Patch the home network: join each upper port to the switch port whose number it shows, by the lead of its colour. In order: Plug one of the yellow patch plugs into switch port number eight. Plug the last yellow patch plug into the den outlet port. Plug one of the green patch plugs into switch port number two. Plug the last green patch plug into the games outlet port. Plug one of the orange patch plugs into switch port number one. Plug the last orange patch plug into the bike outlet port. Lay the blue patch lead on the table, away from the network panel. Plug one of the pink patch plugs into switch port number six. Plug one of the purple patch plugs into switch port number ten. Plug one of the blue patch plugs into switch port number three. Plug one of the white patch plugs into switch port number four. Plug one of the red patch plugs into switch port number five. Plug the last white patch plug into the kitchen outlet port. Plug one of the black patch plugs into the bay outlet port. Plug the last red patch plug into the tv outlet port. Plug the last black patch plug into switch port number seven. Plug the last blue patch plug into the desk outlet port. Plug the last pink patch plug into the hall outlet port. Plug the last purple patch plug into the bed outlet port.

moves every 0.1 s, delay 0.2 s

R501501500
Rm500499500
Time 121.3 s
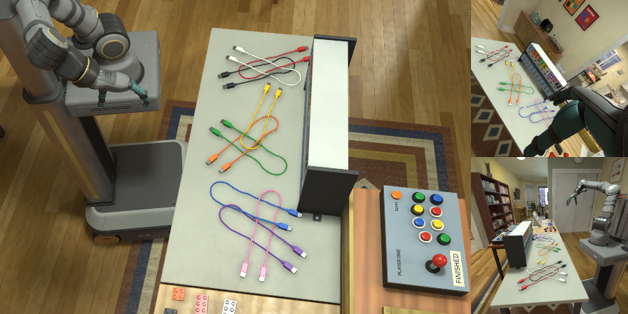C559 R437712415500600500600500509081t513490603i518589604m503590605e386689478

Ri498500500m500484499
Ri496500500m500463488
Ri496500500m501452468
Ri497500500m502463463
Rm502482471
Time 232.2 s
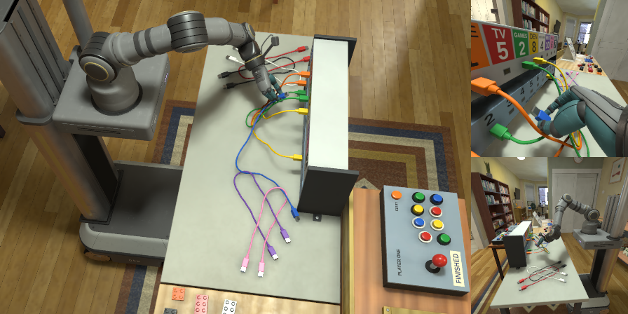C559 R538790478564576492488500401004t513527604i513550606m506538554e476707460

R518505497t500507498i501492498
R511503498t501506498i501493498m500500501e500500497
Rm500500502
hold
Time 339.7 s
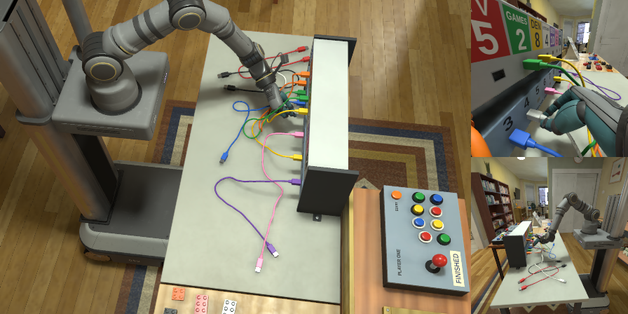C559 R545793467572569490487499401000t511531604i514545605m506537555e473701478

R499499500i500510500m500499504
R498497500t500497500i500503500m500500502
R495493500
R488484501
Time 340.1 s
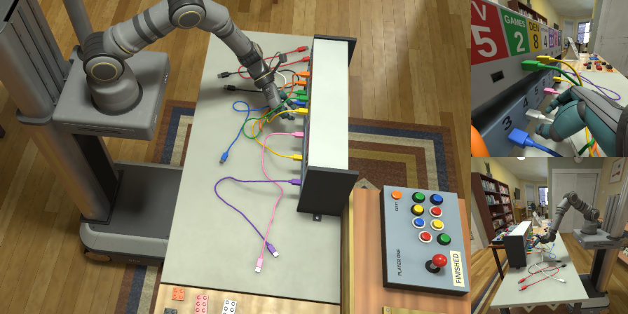C559 R544792467572568490488499401017t513518605i513560605m506536562e473700478

R480474502
R469463503i500499500
R461456505
R460454510500499500500
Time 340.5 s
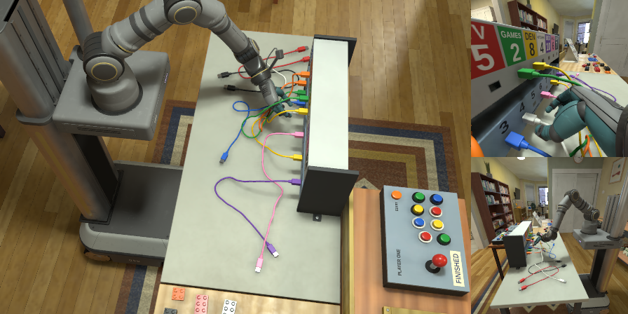C559 R539786468572568491488500401017t512519604i513560605m505536563e468693477

R464457518500497501500
R480465535500492501500
R496473552500487502500
R511481568500483503500
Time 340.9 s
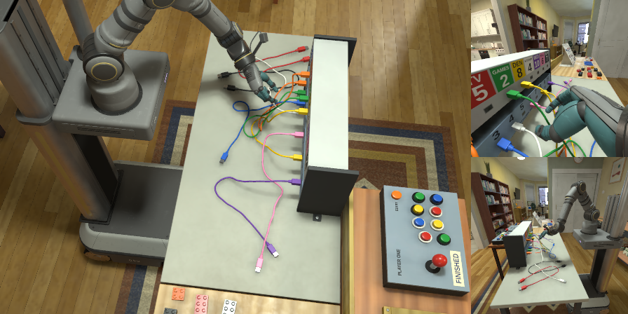C559 R527772472573568492490500401016t512519604i513559605m505536563e455680476

R519488576500481503500
R522497579500481504500
R523507577500481503500
R524524570500483503500
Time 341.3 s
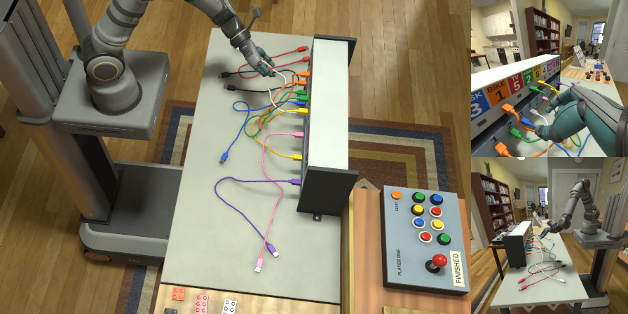C559 R529765493571570505507499400016t512519604i513559605m505536563e455681481

R525539563500484502500
R528552555500486502500
R532558549500486502500
R537560543500488501500
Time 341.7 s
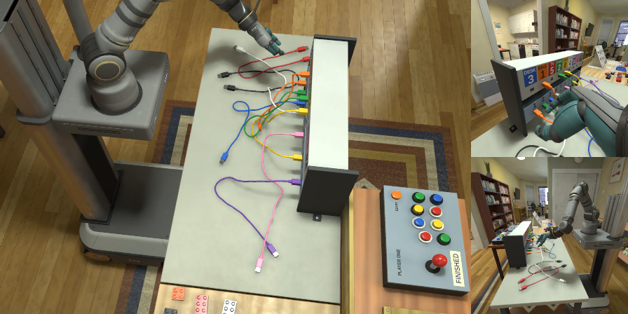C559 R537772516566573517526499403016t512519604i513559605m505536563e463692489

R540559538500489501500
R534554528500492501500
R526546519500494500500
R516534510
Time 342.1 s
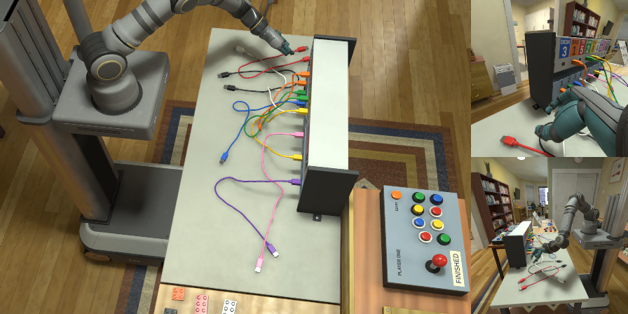C559 R548790530562574525538500407016t512519604i513559605m505536563e471711496

R509524504
R504514501
hold
hold
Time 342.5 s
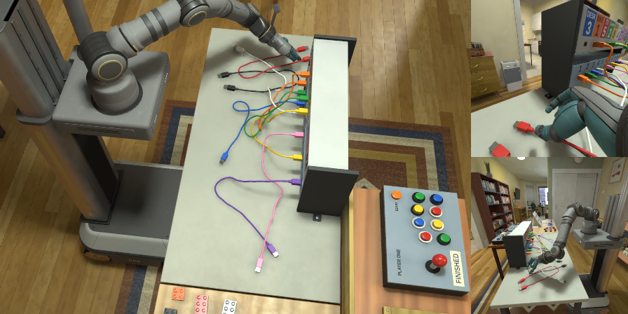C559 R552801534561574527541499409016t512519604i513559605m505536563e473720499

hold
R502502500
hold
hold
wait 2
